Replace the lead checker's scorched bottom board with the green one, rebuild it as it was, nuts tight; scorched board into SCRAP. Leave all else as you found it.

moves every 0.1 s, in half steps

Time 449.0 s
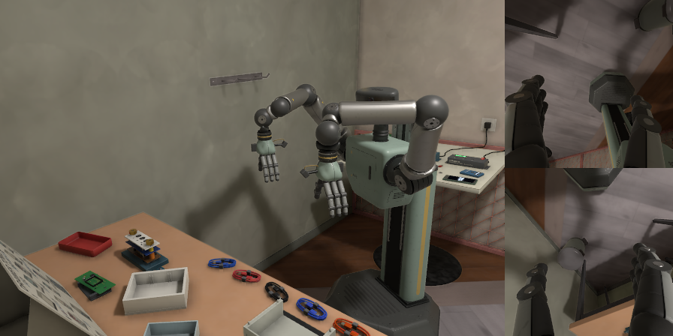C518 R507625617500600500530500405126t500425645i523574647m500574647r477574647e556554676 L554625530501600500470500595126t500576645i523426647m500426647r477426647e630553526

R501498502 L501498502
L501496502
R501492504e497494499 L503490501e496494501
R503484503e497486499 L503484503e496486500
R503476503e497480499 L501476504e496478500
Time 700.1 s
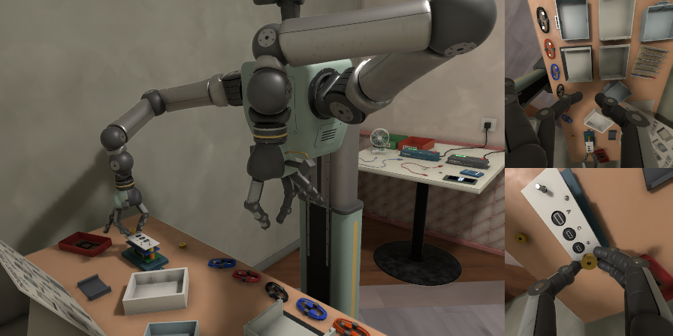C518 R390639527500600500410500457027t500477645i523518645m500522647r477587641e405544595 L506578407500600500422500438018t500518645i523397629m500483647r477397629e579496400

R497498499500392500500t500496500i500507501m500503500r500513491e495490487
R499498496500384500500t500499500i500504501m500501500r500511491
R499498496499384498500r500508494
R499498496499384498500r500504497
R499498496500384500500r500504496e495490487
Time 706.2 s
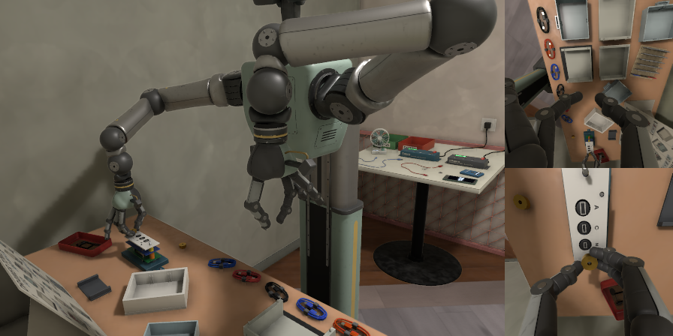C518 R390639527500600500426500433017t500483644i523510644m500518646r477578645e405544594 L506578407500600500422500438018t500518645i523397629m500483647r477397629e579496400

R508498503500614500500
R507500502501608502500e500504500
R506500500501566502500
R503498501500524500500
Rt500507498i500500499m500490497r500499500
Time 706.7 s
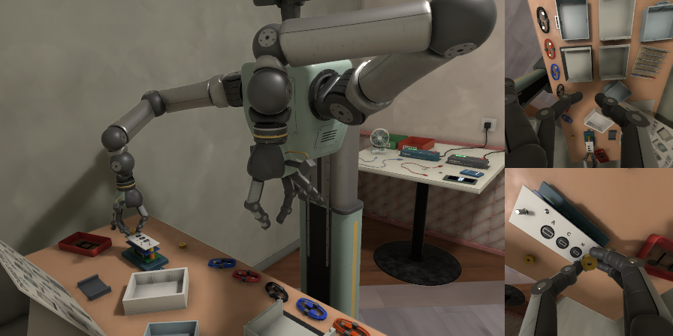C518 R391639527500600500400500500017t500483644i523510644m500518646r477578645e405545595 L506578407500600500422500438018t500518645i523397629m500483647r477397629e579496400

Rt500505498i500501500m500491497
Rt500504499m500493498
Rt500502499i500499500m500498499r500501500
R503500501500498500500t500500499m500501500
R503500501500494500500t500499500i500501500
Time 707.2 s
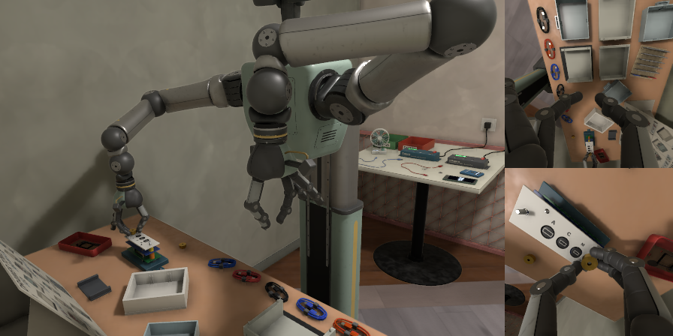C518 R391639527500600500400500499020t500482644i523511644m500520647r477578645e405545595 L506578407500600500422500438018t500518645i523397629m500483647r477397629e579496400

R501498502500490500500
R501498502500488500500t500499500m500501500
R501498502500480500500t500497500i500503500m500503500
R498498501500454500500t500494500i500510501m500506500r500508496
R498496501500426500500i500512502m500504500r500514492
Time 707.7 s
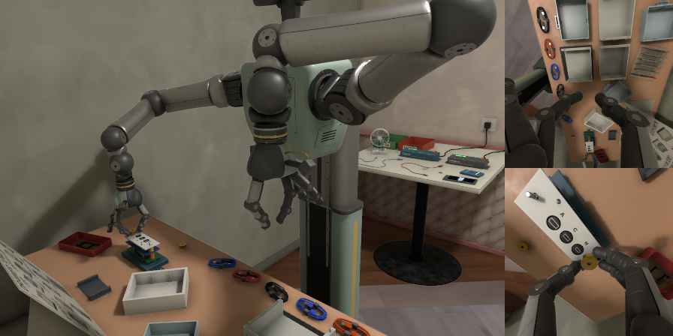C518 R390639527500600500404500470028t500478645i523517645m500523647r477582643e405545595 L506578407500600500422500438018t500518645i523397629m500483647r477397629e579496400

R497496499499406498500i500509502m500501500r500519488e495476491
R495498498499392498500
R494498496500386500500r500511492
R499500496499384498500r500507495e496486491
R499498496499384498500
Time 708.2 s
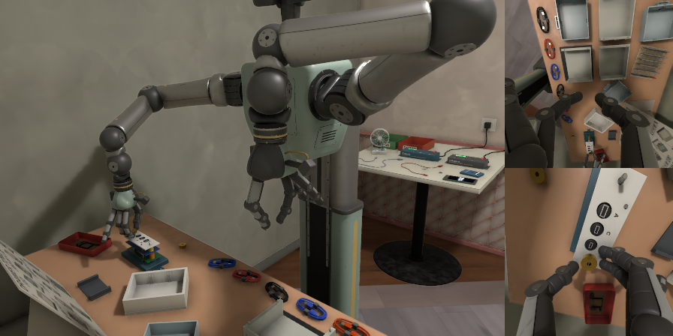C518 R389639526500600500476500403031t500475645i523523646m500524647r477602630e404540593 L506578407500600500422500438018t500518645i523397629m500483647r477397629e579496400

R499498496500386500500
R502498495499384498500r500501499
R502498495497384499500r500502498e495488487
R503498497497386499500
R506498498500384500500
